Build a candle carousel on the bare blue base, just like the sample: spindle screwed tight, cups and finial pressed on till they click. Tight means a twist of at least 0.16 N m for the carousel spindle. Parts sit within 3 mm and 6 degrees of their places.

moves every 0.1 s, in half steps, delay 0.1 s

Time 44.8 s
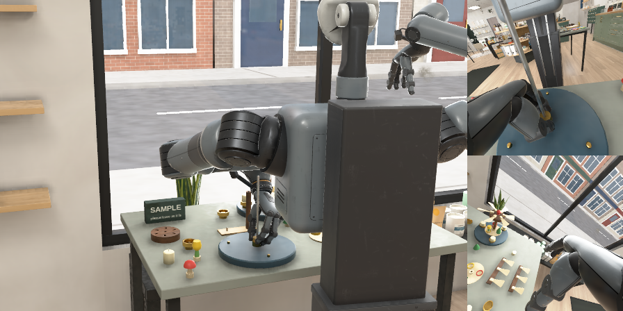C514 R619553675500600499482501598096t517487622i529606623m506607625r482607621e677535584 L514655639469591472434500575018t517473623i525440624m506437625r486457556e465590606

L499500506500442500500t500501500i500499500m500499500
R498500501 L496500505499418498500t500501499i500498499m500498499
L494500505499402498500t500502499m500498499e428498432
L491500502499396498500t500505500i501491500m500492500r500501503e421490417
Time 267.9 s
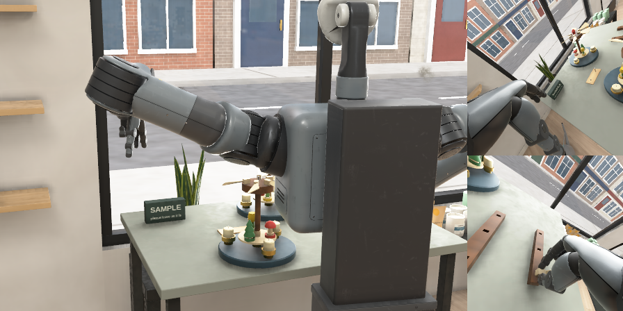C514 R626657691496600498499502600000t516533623i524556625m506544568r487540560e675561606 L432588630501600499492499400096t517510623i529397624m506397624r487460566e445532520

R502484499
R499468498
R490450497500496500500m500500497r500501498
R477436493500490500500
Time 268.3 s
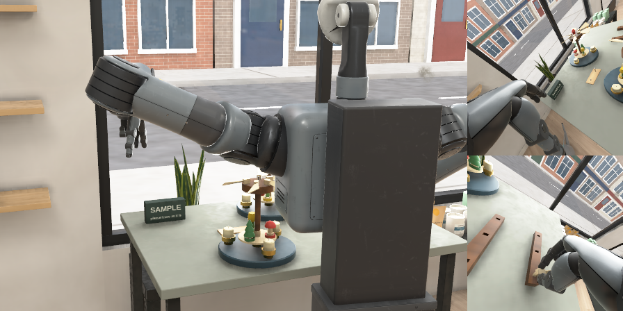C514 R626651691496600498498502600000t516533623i524556625m506544566r487542557e676558604 L432588631501600499492499400096t517510623i529397624m506397624r487460566e445532520

R450428488500482500500e498464494 L500500500
R425428482499472498500m500501499r500501500 L500500500
R409432477500462497500
R400440471499456498500
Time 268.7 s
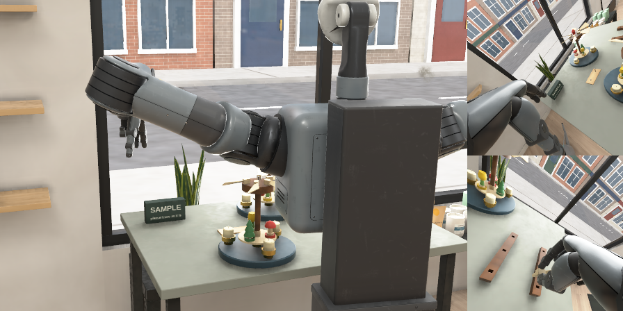C514 R611636687497600497478502597000t516533623i524556625m506545563r486543557e675552603 L432588631501600499492499400096t517510623i529397624m506397624r487460566e445532520

R398444470500450500500
R397446468500446500500
R396448466500442500500
R395450465500438500500e474486538
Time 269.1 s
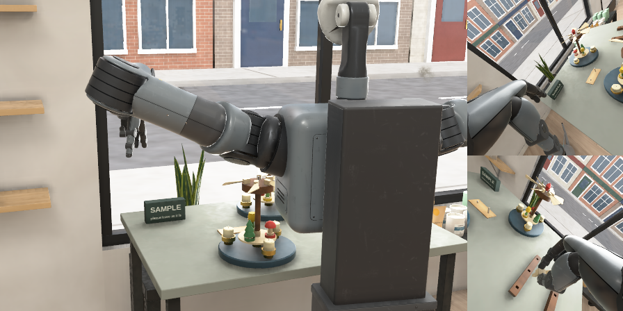C514 R589624680499600497442502581000t516533623i524556625m506545563r486543557e672549608 L432588630500600499492499400096t517510623i529397624m506397624r487460566e445532520

R395452465502438499500e466482544
R396456464502438499500
R397458461500436500500
R398458460500436500500
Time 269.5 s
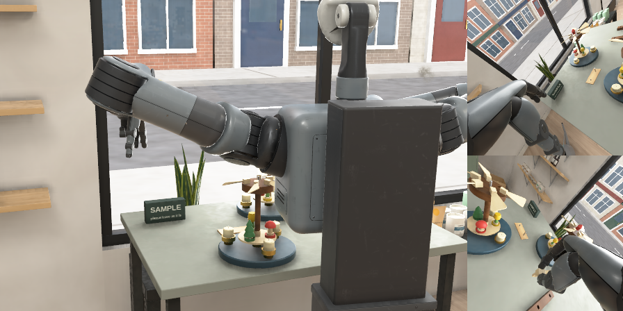C514 R566614672501600498411502546000t516533623i524556625m506545563r486543557e664547618 L432588630500600499492499400096t517510623i529397624m506397624r487460566e445532520

R397458458501436502500
R396460456501438502500
R395462455501440502500e421500558
R395464452498442501500e411500555
